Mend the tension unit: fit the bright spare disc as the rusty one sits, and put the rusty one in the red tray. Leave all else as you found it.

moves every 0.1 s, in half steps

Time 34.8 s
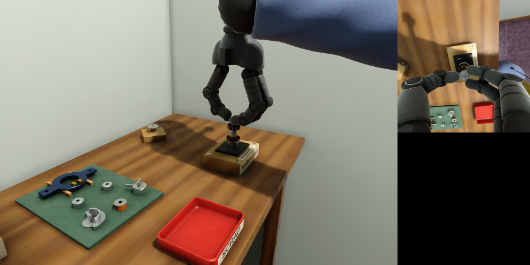C522 R519549388500600500574500433012t500479659i515514661m485514661e603510302

R499498498500498500500t500504498i500499499m500499499
R499498498500490500500t500507497i500497498m500498498
R498498496500450500500m500497498
R498498496500406500500t500504498
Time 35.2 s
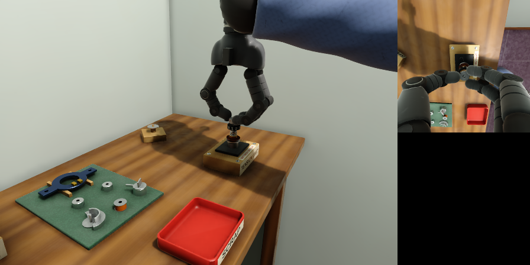C522 R519549388500600500584500445010t500482658i515514660m485514660e602511300

R498498496502386499500
R498498496502380499500t500504498i500496498m500496498
R498498496502380499500t500505498
R500498496502380499500i500495497m500495498
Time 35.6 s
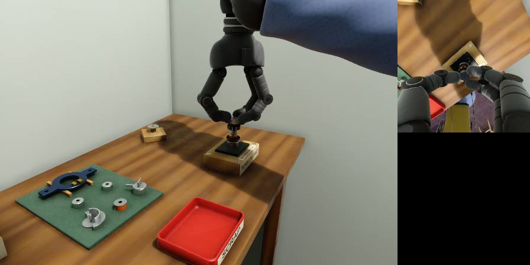C522 R519549387500600500592500538010t500482658i515514660m485514660e597515291

R500498496500380500500t500506498i500494497
R500498496500380500500
R500498496502382499500
R501498497502384499500
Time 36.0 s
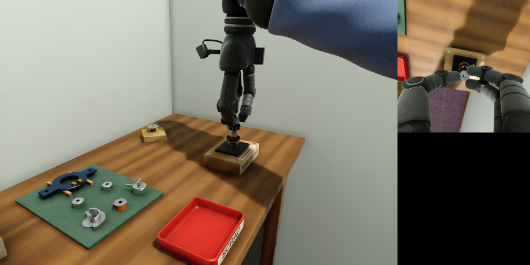C522 R519549387500600500529500596009t500482658i515515660m485514660e591517284

R501498497502396499500
R501498497500408500500
R499498498499410498500
R499498498501398497500
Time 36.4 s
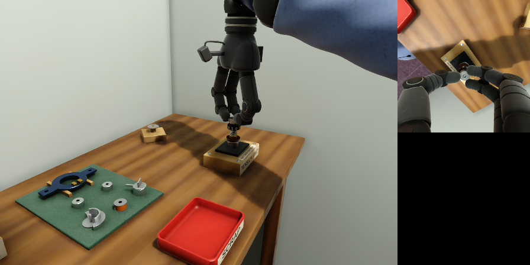C522 R519549387500600500468500595009t500482658i515515660m485514660e585518279

R501498497502392499500
R501498497500398500500
R499498498499408498500t500505498m500494496e474494497
R499498498501414497500e491496504
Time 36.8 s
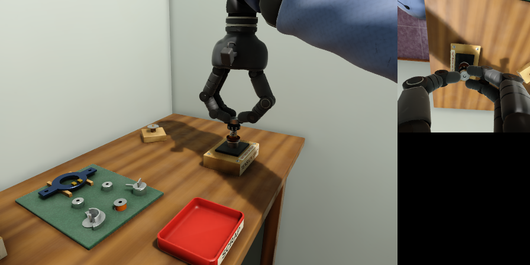C522 R520549388500600500408500540009t500482658i515515660m485514660e579517277

R499498498501416497500e503498505
R499498498500416500500e503498505
R499498498500414500500e503498505
R498498496502414499500e503500505
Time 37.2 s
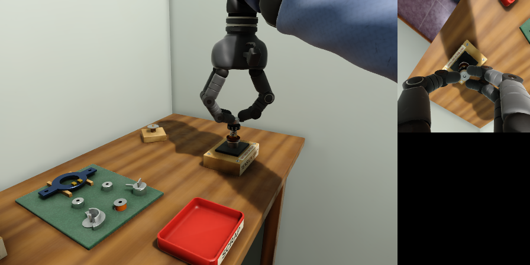C522 R520549388499600500402499479009t500482658i515515660m485514660e579517277

R498498496501414497500e501498506
R498498496501416497500e498498505
R498498496502416499500e497498504
R498498496500416500500e499498503
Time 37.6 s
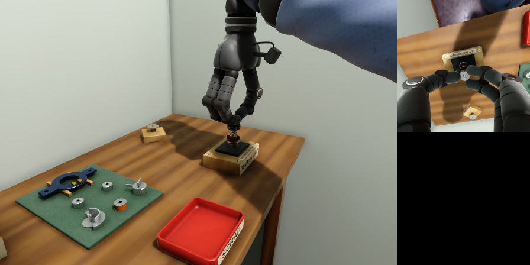C522 R519549388500600500428500431009t500482658i515514660m485514660e578517277

R498498496500414500500e501498506
R498498496502414499500e503500505
R498498496502416499500e503500505
R498498496502416499500e503498505
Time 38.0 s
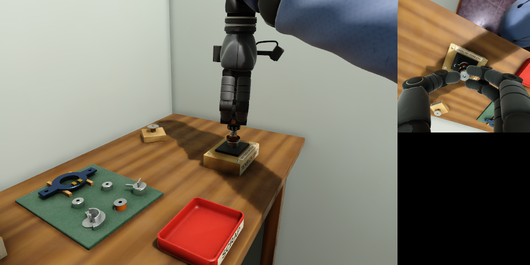C522 R519549388500600500490500400009t500482658i515514660m485514660e579517277

R498498496502416499500e500498504
R498498496502430499500
R500498496500462500500
hold
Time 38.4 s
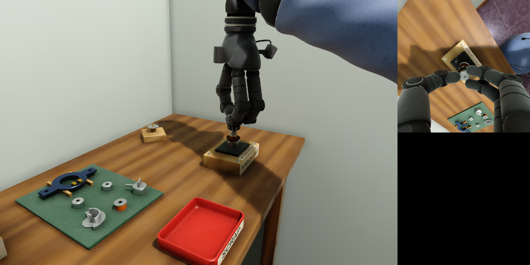C522 R519549388500600500530500405009t500482658i515514660m485514660e577516277

hold
R499498498500506500500t500504499m500495498
R499498498500510500500t500501500i500498499m500498499
Rt500499500i500501500m500501500
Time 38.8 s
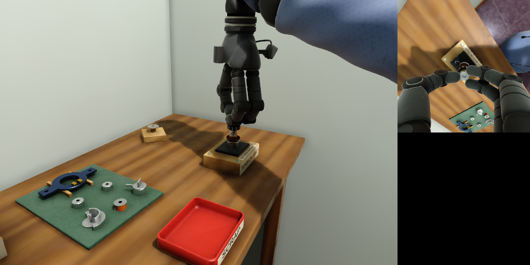C522 R519549388500600500527500404010t500481659i515514660m485514660e577516277

R501498497502512499500t500498500i500502500m500502500
R501498497500552500500t500497500i500504500m500504500e527504514
R501498497500594500500t500496500i500505500m500505500
R501498497500616500500t500495500i500506500m500506500
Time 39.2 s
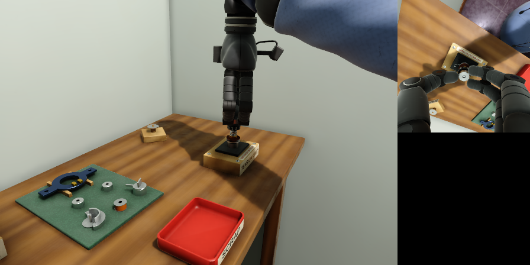C522 R519549388500600500491500400017t500478659i515517660m485517660e582517279

R499498498501620502500t500498500
R499498498501620502500
R498496496498618501500t500501500
R500496496498618501500
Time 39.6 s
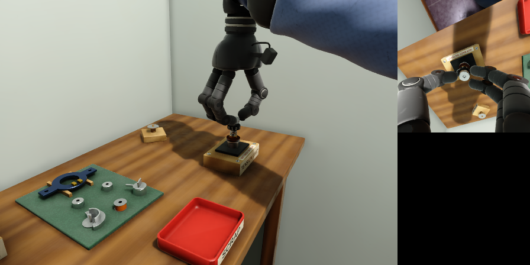C522 R519549388500600500412500453023t500476659i515522660m485522660e590517283

R500498496500618500500e532492533
R499498498501620502500
R499496498501620502500
R498496496498618501500
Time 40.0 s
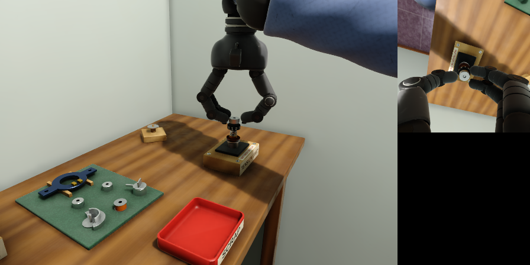C522 R520549387500600500408500539022t500477659i515522660m485522660e596516289

R498496496498618501500e522482545
R496496495501620502500
R498498496500618500500
R498496496498608501500
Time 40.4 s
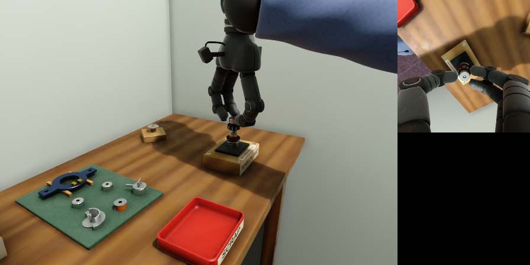C522 R520549387500600500470500595022t500477659i515522660m485522660e602512298

R499496498498600501500
R496496497501596502500
R496498497500596500500e497492512
R499498498498596501500e491500500
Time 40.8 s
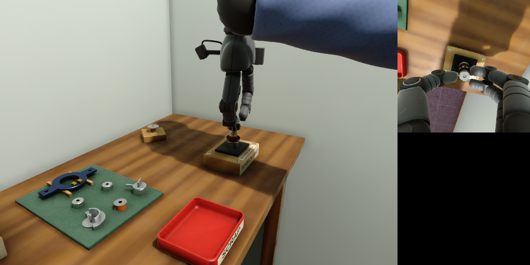C522 R519550387500600500541500591022t500477659i515522660m485522660e604509304

R496496497499596503500e490500498
R497496499501594502500e493498499
R497496499500594500500e493498499
R499498498500596500500e493500499
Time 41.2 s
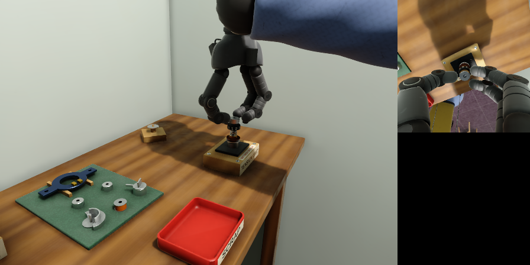C522 R519549387500600500586500551022t500477659i515522660m485522660e604509304

R499498498500596500500e494500501
R500498500500596500500e494500501
R500496500500596500500e493500499
R499496498501596502500e493498499
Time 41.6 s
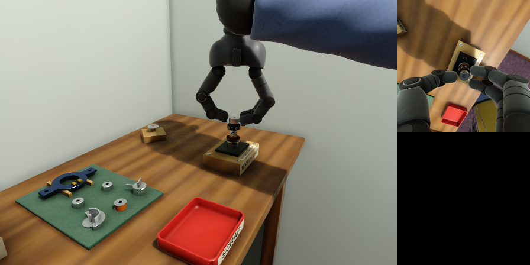C522 R519549388500600500597500475022t500477659i515522660m485522660e603509304

R499496498501596502500e494498501
R499498498500590500500e494500501
R499498498500556500500
R499496498500520500500
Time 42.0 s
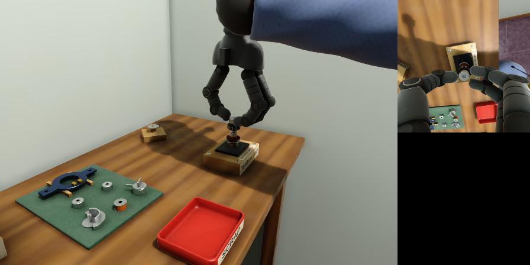C522 R519550388500600500571500430022t500477659i515522660m485522660e603509304

R499496498
hold
Rt500505500i500495500m500495500
R498498496500496500500e490504489
R498498496500492500500t500505500i500495500m500495500e488508484
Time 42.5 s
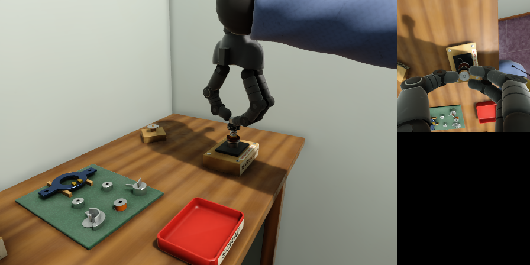C522 R519550388500600500572500430016t500480659i515518660m485519660e603509304

Rt500499500i500495500m500495500e488508484
Ri500495500m500495500
R500498496502498499500i500499500m500495500
Rt500500499i500499499m500499499
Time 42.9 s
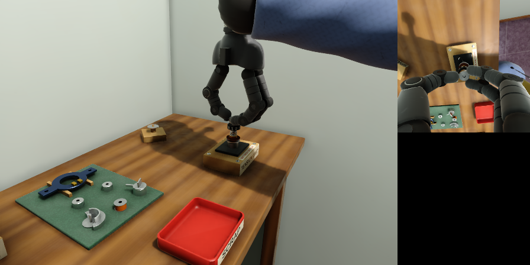C522 R519549388500600500574500432013t500479659i515515661m485514661e603510302

R499498498500498500500t500503499i500498499m500499499
R497498499500490500500i500498499
R496496497500450500500t500503499
R498496496502406499500i500497499m500498499
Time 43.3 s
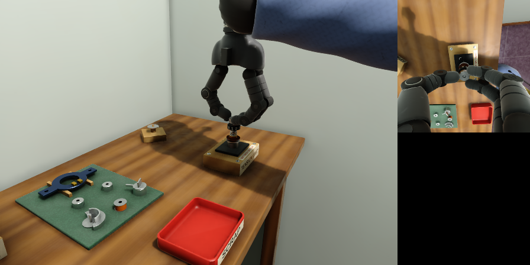C522 R519550388500600500584500445011t500480658i515515660m485514660e602511300

R498496496502384499500t500503499
R498496496502380499500i500496498
R498498496502382499500m500497499
R498498496502382499500
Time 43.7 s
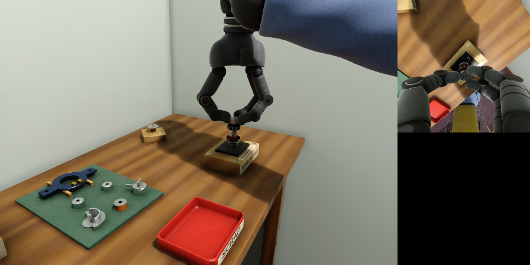C522 R519549387500600500598500517011t500481658i515515661m485514660e597515291

R498498496501382497500
R498498496501382497500
R498498496500380500500
R500498496500382500500
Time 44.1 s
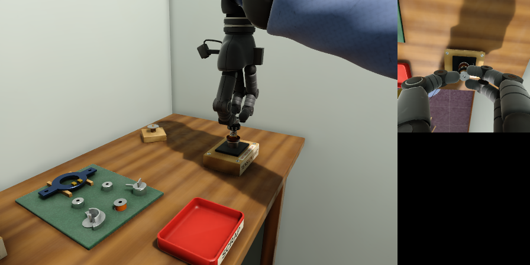C522 R519549387500600500539500592011t500481658i515515660m485513660e591517284

R500498496500394500500
R500498496502408499500
R498498496502410499500
R501498497501400497500
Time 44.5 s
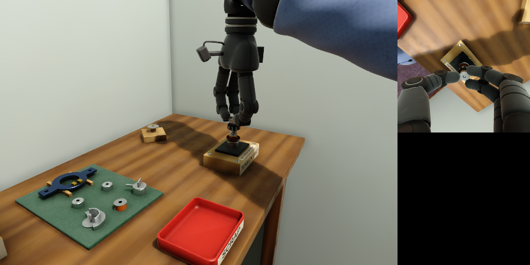C522 R519549387500600501467499594011t500481658i515514660m485514661e586518279

R501498497499392498500
R498498496499398498500
R498498496499410498500e476494496
R501498497502414499500e492496502
